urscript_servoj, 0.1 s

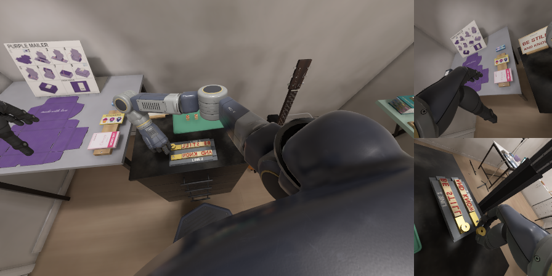R joints -2 75 -85 47 97 -113 -142, 449 -25 897, 0 0 -100, -97 -24 0, 16, tips 15 29 124, 24 59 125, 5 61 125, -10 43 56, -22 42 51. L joints 55 84 -54 102 66 -97 35, 511 265 1141, 0 0 -100, -100 0 0, 96, tips 15 12 123, 21 -106 124, 4 -106 125, -13 -107 122, -28 -104 102. Torso joints 595. Base. Head -31 57. Camera 95 -34 1443, 47 -28 -84, -51 -86 0
servoj([-0.0267, 1.3025, -1.4754, 0.8238, 1.6906, -1.9781, -2.4713]) # right
rq_move(212) # right
set_thumb([0.015, 0.029, 0.124]) # right
set_index([0.024, 0.059, 0.125]) # right
set_middle([0.005, 0.061, 0.125]) # right
set_ring([-0.010, 0.043, 0.056]) # right
set_little([-0.022, 0.042, 0.051]) # right
servoj([0.9653, 1.4673, -0.9471, 1.7731, 1.1487, -1.6964, 0.6103]) # left
rq_move(0) # left
set_thumb([0.015, 0.012, 0.123]) # left
set_index([0.021, -0.106, 0.124]) # left
set_middle([0.004, -0.106, 0.125]) # left
set_ring([-0.013, -0.107, 0.122]) # left
set_little([-0.028, -0.104, 0.102]) # left
set_torso([0.595])
set_base([0.000, 0.000, 0.0000])
set_head([-0.5337, 0.9963])

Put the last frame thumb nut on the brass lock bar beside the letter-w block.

servoj([-0.0283, 1.3914, -1.7050, 0.9636, 1.7896, -1.9330, -2.6473]) # right
rq_move(252) # right
set_thumb([0.017, 0.049, 0.118]) # right
set_index([0.022, 0.051, 0.122]) # right
set_middle([0.005, 0.052, 0.120]) # right
set_little([-0.021, 0.041, 0.051]) # right
set_base([0.000, 0.000, -0.0001])
